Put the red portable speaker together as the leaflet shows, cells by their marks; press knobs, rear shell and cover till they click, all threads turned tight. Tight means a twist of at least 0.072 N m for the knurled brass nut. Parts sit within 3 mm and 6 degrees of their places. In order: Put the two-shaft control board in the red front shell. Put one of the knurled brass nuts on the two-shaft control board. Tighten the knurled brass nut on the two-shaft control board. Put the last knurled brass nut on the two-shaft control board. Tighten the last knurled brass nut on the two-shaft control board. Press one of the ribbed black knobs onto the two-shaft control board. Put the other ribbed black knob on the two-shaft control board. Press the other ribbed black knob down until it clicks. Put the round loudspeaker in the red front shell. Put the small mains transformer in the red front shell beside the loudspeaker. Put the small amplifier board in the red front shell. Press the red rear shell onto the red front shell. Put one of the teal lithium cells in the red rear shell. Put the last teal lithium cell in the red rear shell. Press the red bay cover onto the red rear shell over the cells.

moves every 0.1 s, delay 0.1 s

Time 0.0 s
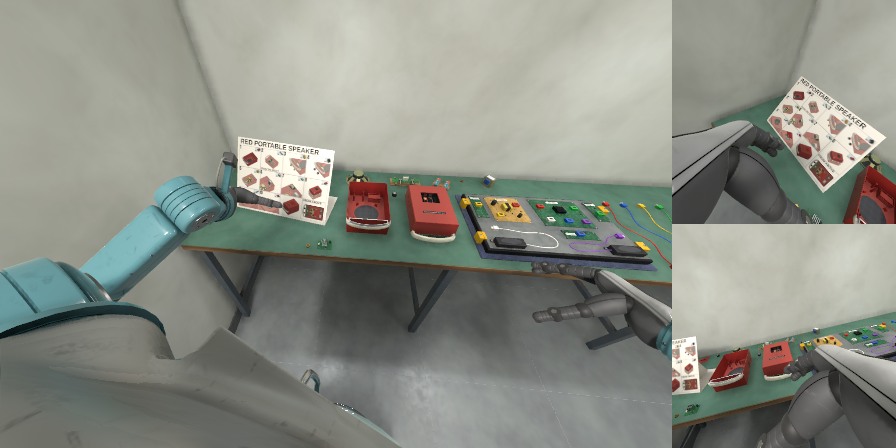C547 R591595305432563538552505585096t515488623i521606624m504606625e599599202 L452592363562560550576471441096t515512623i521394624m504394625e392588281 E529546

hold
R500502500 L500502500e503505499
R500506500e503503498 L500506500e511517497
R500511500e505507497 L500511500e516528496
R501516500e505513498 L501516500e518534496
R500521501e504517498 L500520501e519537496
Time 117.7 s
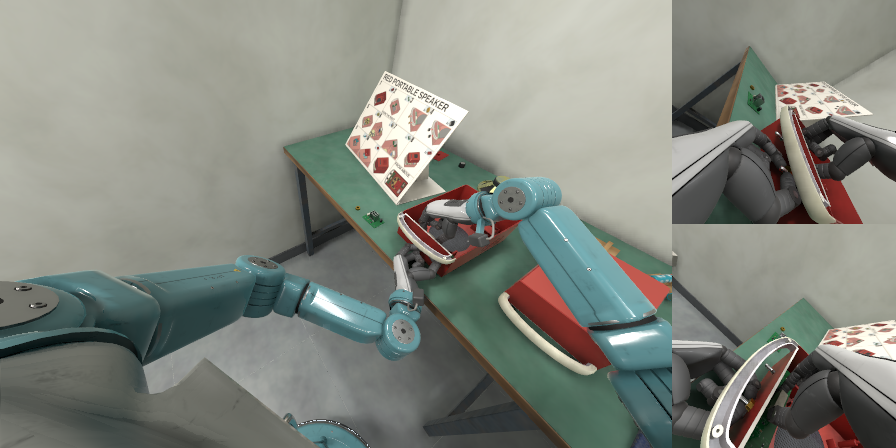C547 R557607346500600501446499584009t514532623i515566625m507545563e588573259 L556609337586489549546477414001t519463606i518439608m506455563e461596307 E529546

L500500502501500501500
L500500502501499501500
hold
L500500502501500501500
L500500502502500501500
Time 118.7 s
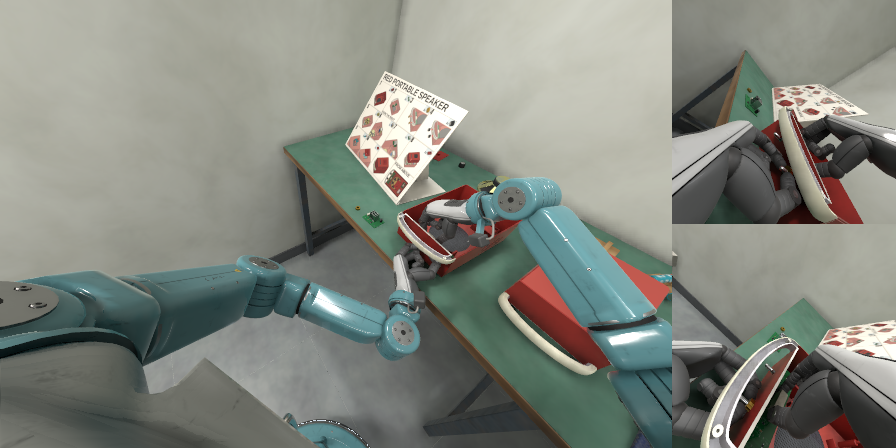C547 R557607346500600501446499584009t514532623i515566625m507545563e588573259 L556609337586489549547482414001t519463606i518439608m506455563e461596307 E529546

hold
L500500502501500501500
hold
L501500502502500501500
hold
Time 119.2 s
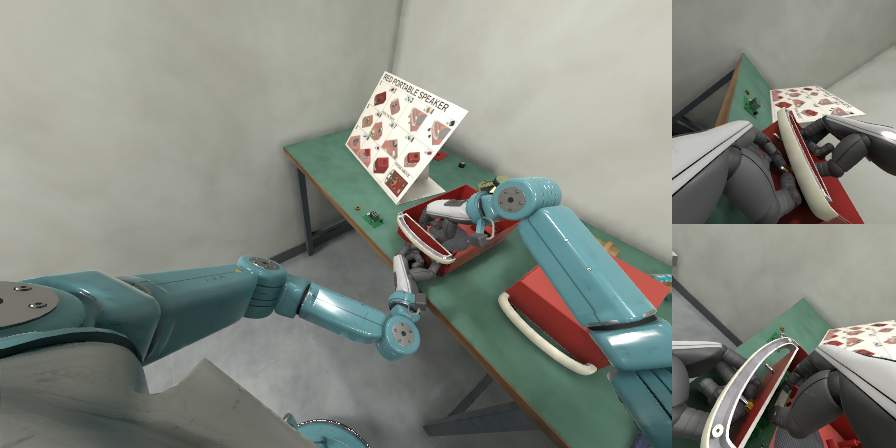C547 R557607346500600501446499584008t514532623i515566625m507545563e588573259 L556609337586489549548485413001t519463606i518439608m506455563e462596307 E529546

hold
L500500502501500501500t501477483i505524482
L500499502502500501500
hold
hold
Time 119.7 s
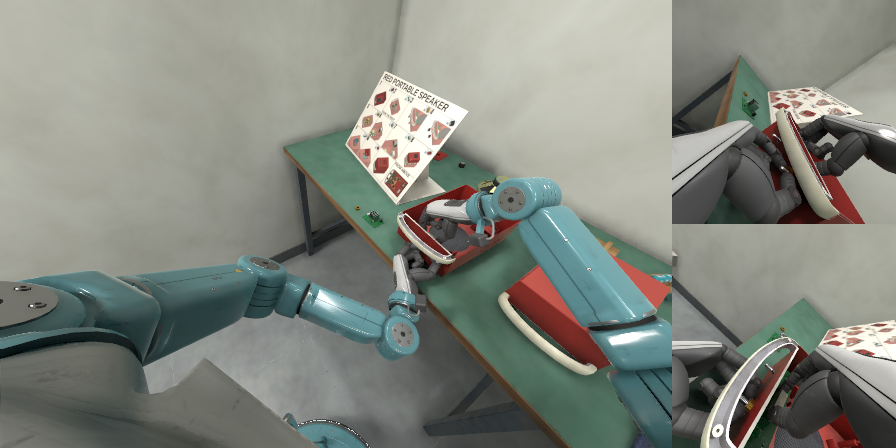C547 R557607346500600501446499584008t514532623i515566625m507545563e588573259 L556609337586489549548487413001t519463606i518439608m506455563e462596307 E529546

L501500502501499501500
L501499502502499501500
hold
L501499502502500501500
hold
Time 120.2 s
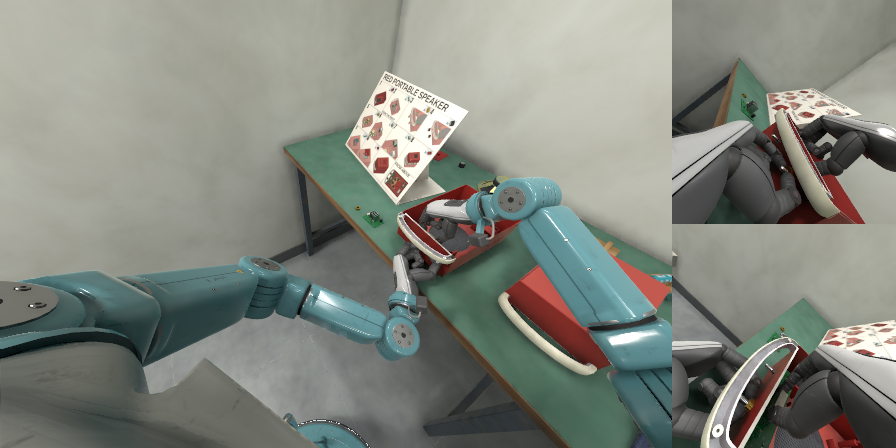C547 R557607346500600501446499584009t514532623i515566625m507545563e588573259 L556609337586489550549489413001t519463606i518439608m506455563e462596307 E529546

hold
L501499502501500501500
L501499502502500501500
hold
hold
L501499502502499501500
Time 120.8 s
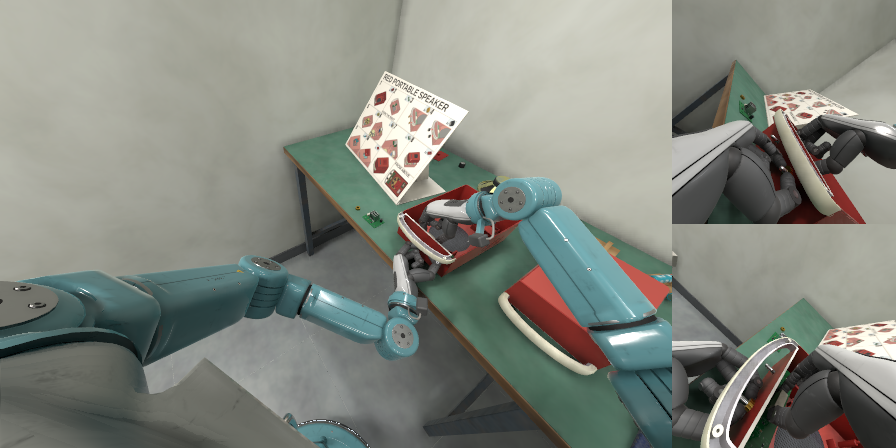C547 R557607346500600501446499584009t514532623i515566625m507545563e588573259 L556609337586489549549492413001t519463606i518439608m506455563e462596307 E529546

hold
hold
L500499502501500501500
L501499502502500501500
hold
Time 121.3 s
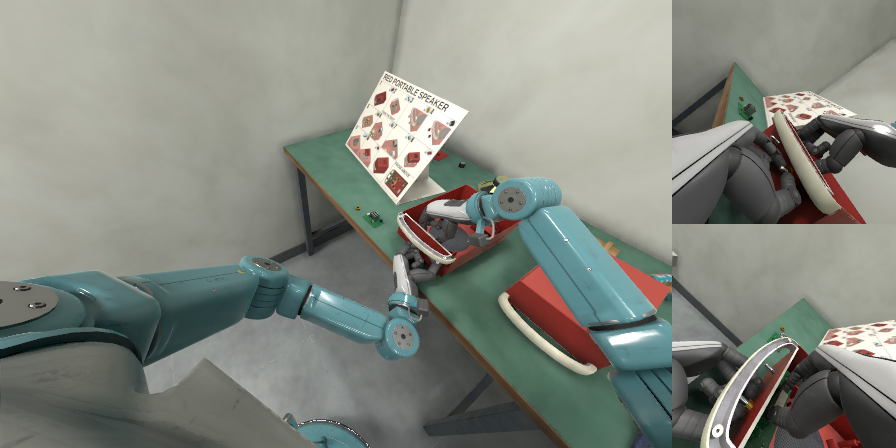C547 R557607346500600501446499584008t514532623i515566625m507545563e588573259 L556609337586489550549494413001t519463606i518439608m506455563e462596307 E529546

hold
L501499502501500500500
hold
L500501501499500500500
hold
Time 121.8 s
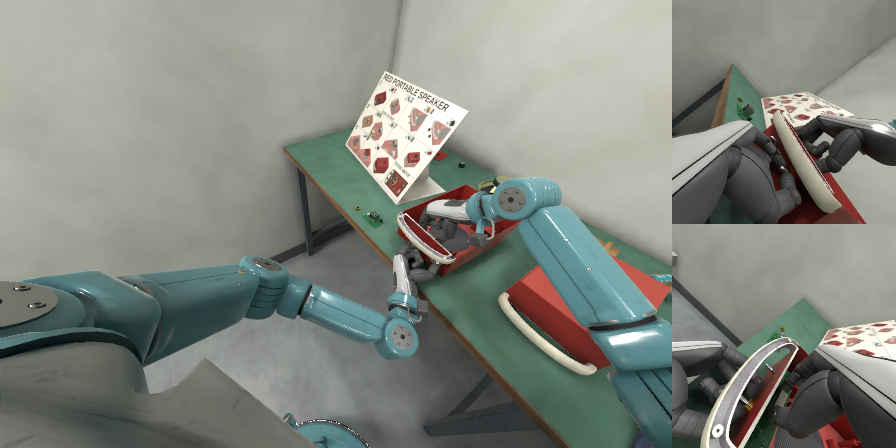C547 R557607346500600501446499584009t514532623i515566625m507545563e588573259 L556609337586489549549496413001t519463606i518439608m506455563e462596307 E529546

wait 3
Lt500485491i503516490
Lt500497499i501503499
Lt500501500i500499500
Lt500502500i500498500
Lt500503500i500497500
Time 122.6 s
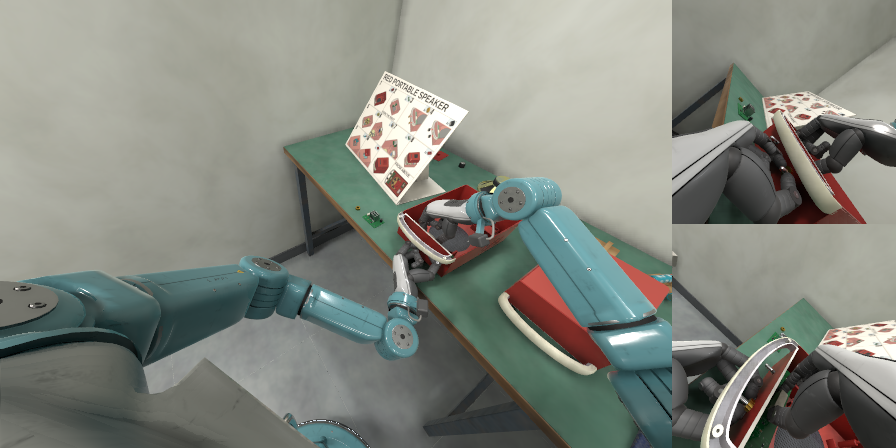C547 R557607346500600501446499584009t514532623i515566625m507545563e588573259 L556609337586489549549495413002t519464606i518438608m506455563e462596307 E529546

Lt500503501i500497500
Lt499509501i499493500m500501503
Lt498511501i498493500m500501507
Lm500501509
Lt498506500i499498499
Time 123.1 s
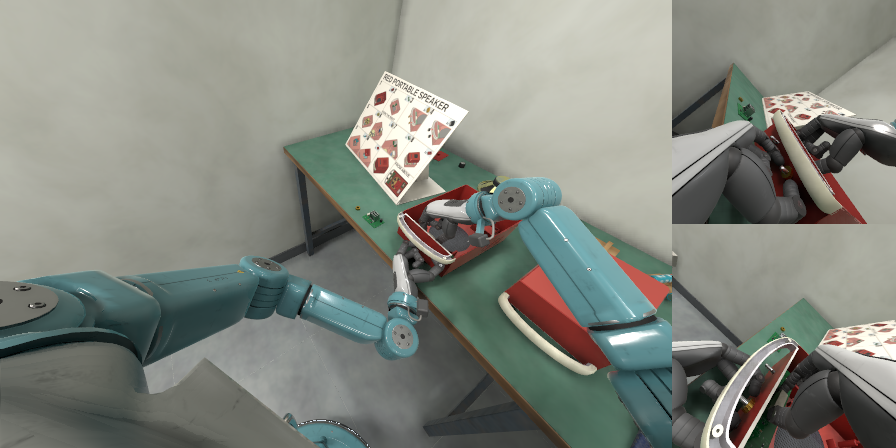C547 R557607346500600501446499584009t514532623i515566625m507545563e588573259 L556609337586489549549495413015t518474607i517431608m506457567e462596307 E529546

Lt499503499m500500505
Lt499502499
Lt500500499
hold
Lt500499500
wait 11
L500500501498500498500
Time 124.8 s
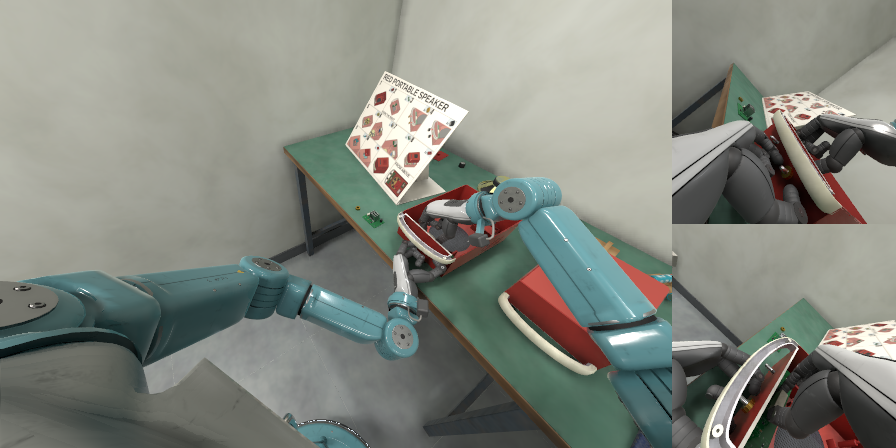C547 R557607346500600501446499584009t514532623i515566625m507545563e588573259 L556609337586489549549495413019t517477606i517430607m506457574e462596307 E529546

L500500500495501497500
L500501500493501497500
L501501501493501496500
L501501501493501496500
L500500501493501496500
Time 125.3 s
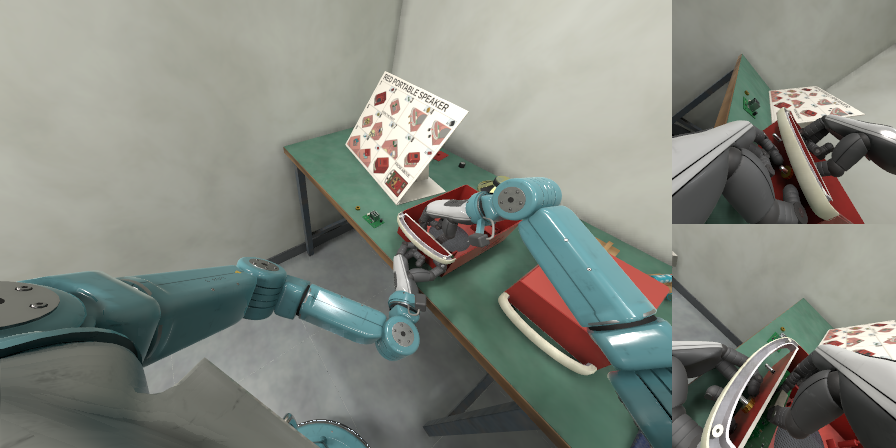C547 R557607346500600501446499584009t514532623i515566625m507545563e588573259 L556609337586489549547484413019t517477606i517430607m506457574e461596307 E529546

L500500500493501496500
L500501500493501496500
L500501500493501497500
L500501501493501497500
L501501501493501496500
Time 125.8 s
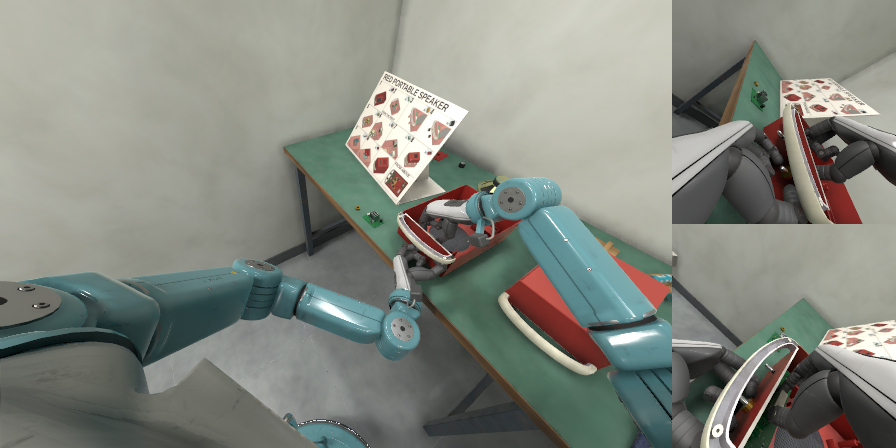C547 R557607346500600501446499584009t514532623i515566625m507545563e588573259 L556609336586489549544470416019t517477606i517430607m506457574e460597306 E529546

L501501501494500496500e499499502
L500501501496500498500
L500500501
hold
Lt501500500
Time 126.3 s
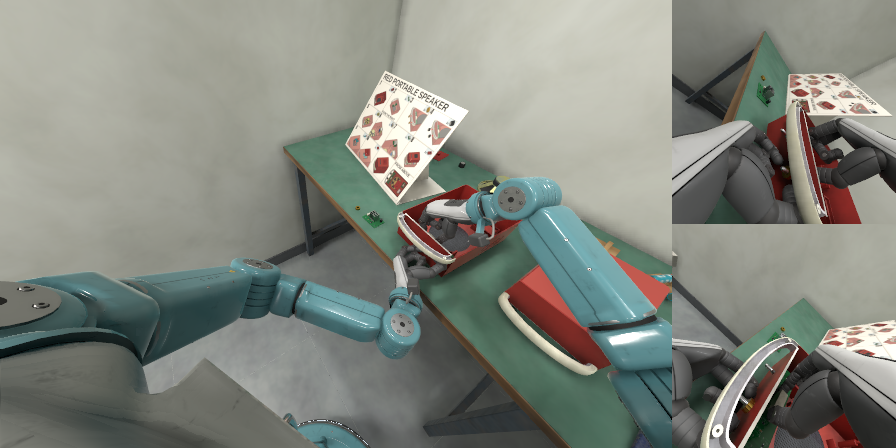C547 R557607346500600501446499584009t514532623i515566625m507545563e588573259 L556609336586489550542462418018t516477606i517430607m506457574e459597307 E529546

Lt501498500i500502500
L501500501502499501500t501495500i500505500
L501500502504498502500
L502501502504498503500i500505500
L502501502503498503500
L501500502502499502500t500499500
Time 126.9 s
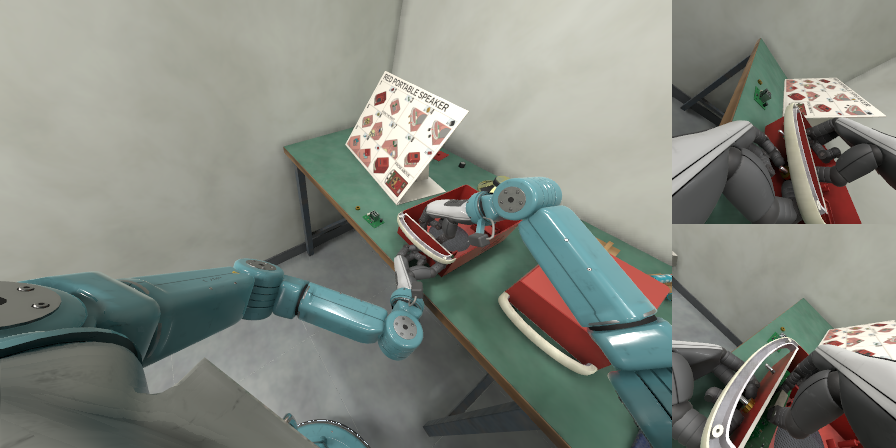C547 R557607346500600501446499584009t514532623i515566625m507545563e588573259 L556609337585489551546468417011t517472606i518435607m506457574e460597306 E529546

Lt500498500
L501501502t500502500i500501500
Lt500499499i500503499m500500499
Lt501495498i501507497m500500497
Lt502486495i503514494
Lt503479490i504520488m500500497
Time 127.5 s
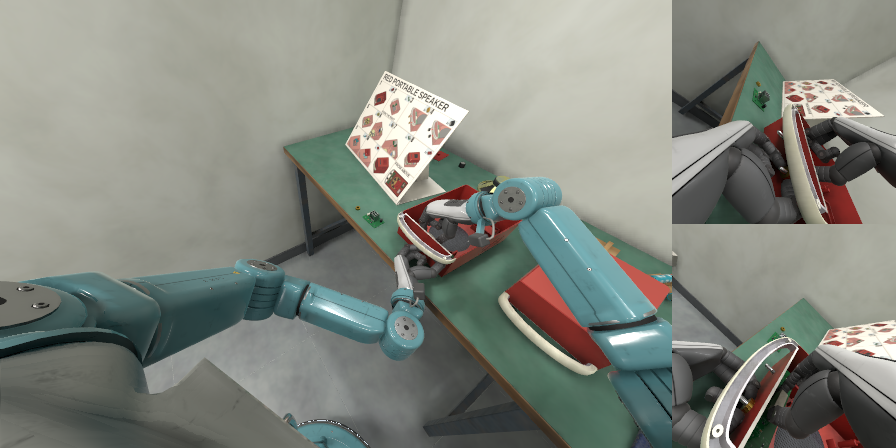C547 R557607346500600501446499584009t514532623i515566625m507545563e588573259 L556609337585490552547469417005t517468605i518440606m506457572e461597306 E529546

Lt502480489i504520487m500500497
R499511498 Lt502478487i504522485m500500497
Lt503478487i505523484m500500497
Lt503478486i505524483m500500497
Lm500500497
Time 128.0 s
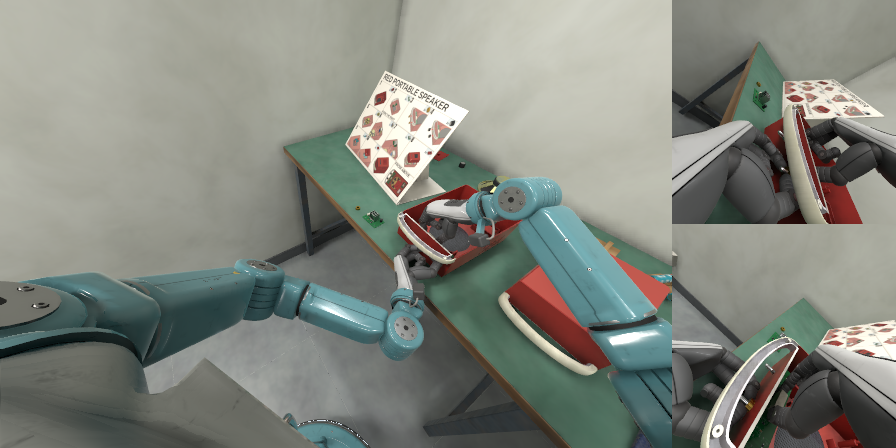C547 R557607346500600501446499584009t514532623i515566625m507545563e588573259 L556609337585490552547469417001t518464605i518440608m507457567e461597306 E529546

R499512498 Lm500500497
hold
L503500501500500500500
L503500502503500502500t503479485m500499499
L503500502507501504500
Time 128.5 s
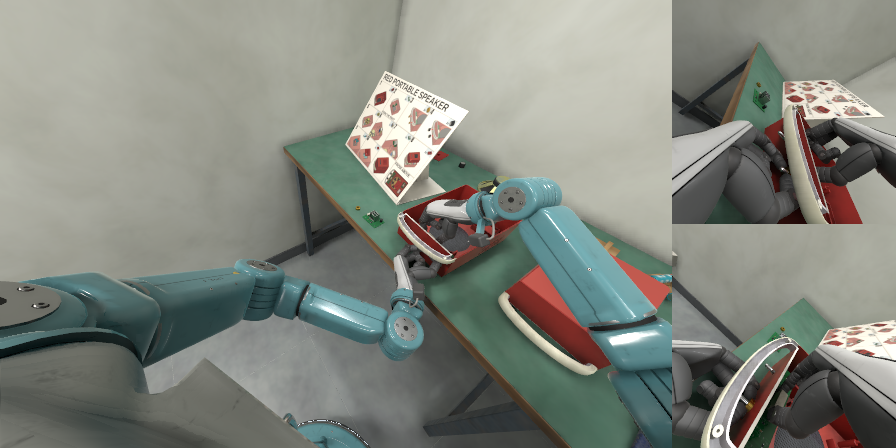C547 R557607346500600501446499584009t514532623i515566625m507545563e588573259 L556609337585490552547470417001t518464606i518440608m507457564e461597306 E529546

L503499501510501505500
L503499501512500506500
L503498501513500507500
L503498501513500507500e505495504
L503497501513500507500
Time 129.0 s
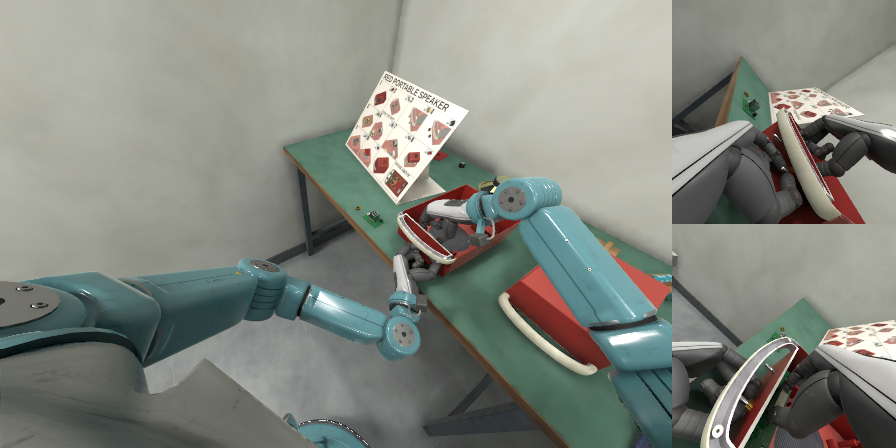C547 R557607346500600501446499584009t514532623i515566625m507545563e588573259 L556609337586489550549490413001t520464606i518440608m507456563e462596306 E529546

L503496501513500507500
R499511498 L503496500513501507500
L503496500513501507500
L504495500512500506500
L504495500510500505500
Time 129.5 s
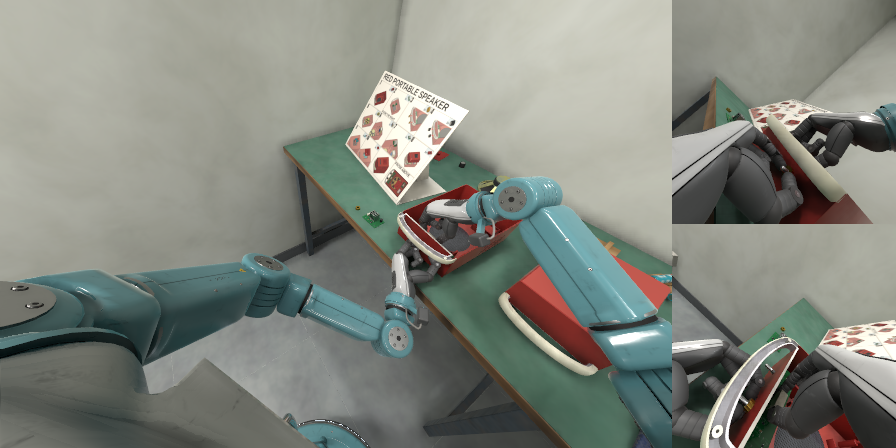C547 R557607346500600501446499584009t514532623i515566625m507545563e588573258 L556609337587490547548516414001t521464606i518440608m507456563e463595307 E529546

L504495499507501503500
hold
L504495499
hold
L500500500500500500500
hold
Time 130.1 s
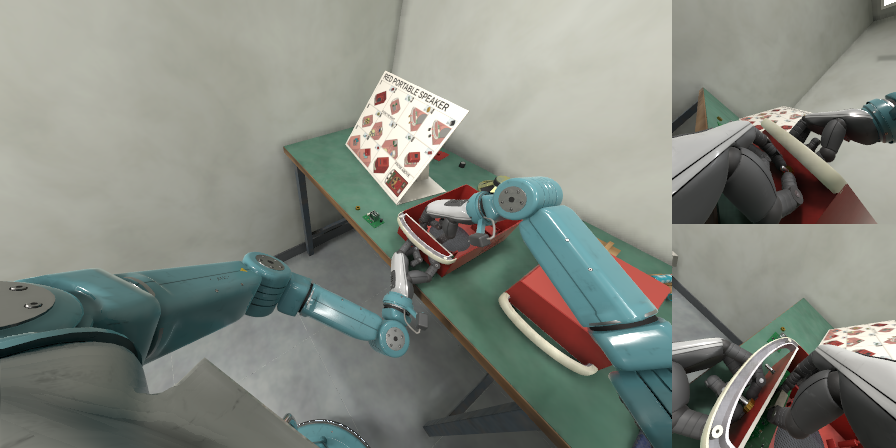C547 R557607346500600501446499584009t514532623i515566625m507545563e588573258 L555609337588490547548525416001t521464606i518440608m507456563e463595307 E529546

Lt499479485i506524481m500499499
L501500500
L500501501500500500500
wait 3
Lt499479486i506523482
Lt499489494i503513492
Lt500501500i500501500
Li499499500
Lt499502500i498498500
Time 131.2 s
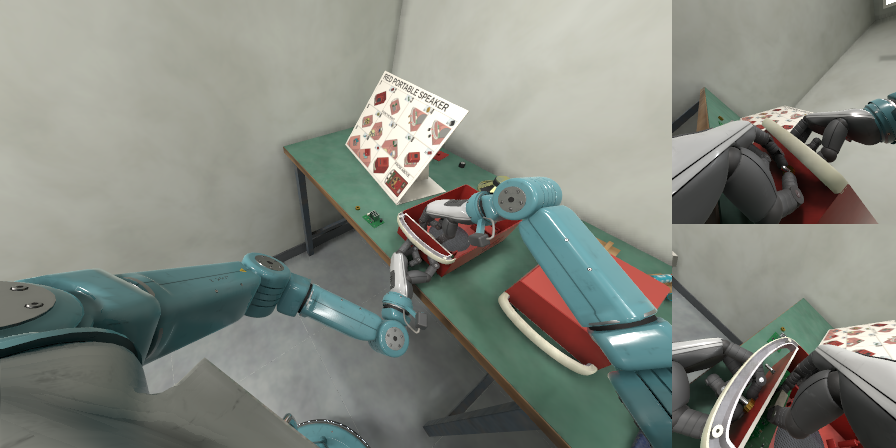C547 R557607346500600501446499584009t514532623i515566625m507545563e588573259 L555609337588490547548525416002t521465606i520440608m506455562e463595307 E529546

Lt500503500i499497500
Lt500504501i500496499
Lt499504500m500501502
Lt498502500m500501505
Lm500501506
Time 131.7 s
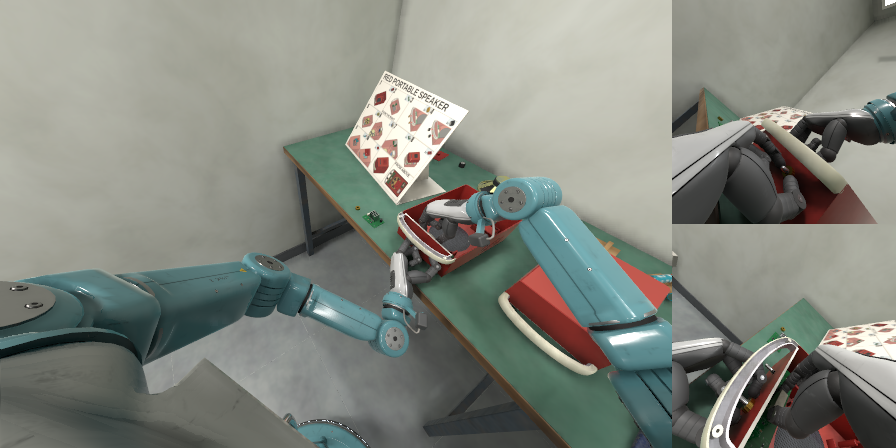C547 R557607346500600501446499584009t514532623i515566625m507545563e588573259 L555609337588490547548525416009t520469606i518436607m506455563e463595307 E529546

Lt498501500m500500506
Lm500500506
Lm500500505
Lm500501504
hold
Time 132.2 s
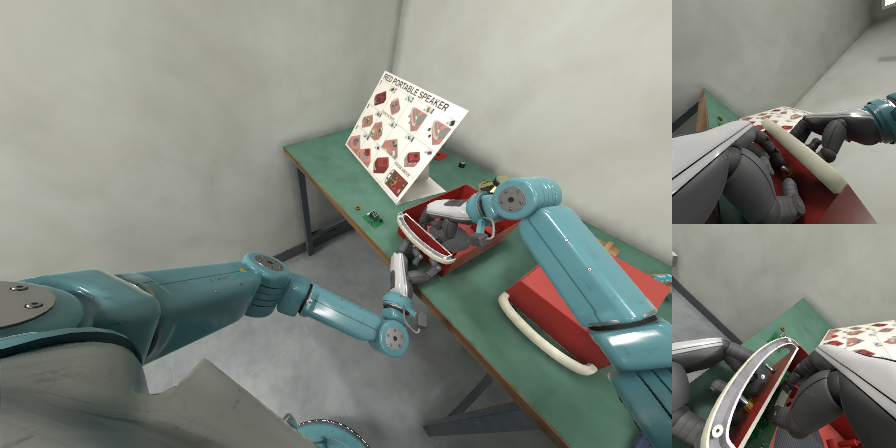C547 R557607346500600501446499584009t514532623i515566625m507545563e588573259 L555609337588490547548525416010t518470606i518435607m506456572e463595307 E529546

hold
L502497499498500499500
L504494498496501498500
L503495498492501495500
L500497499489500493500t499500500
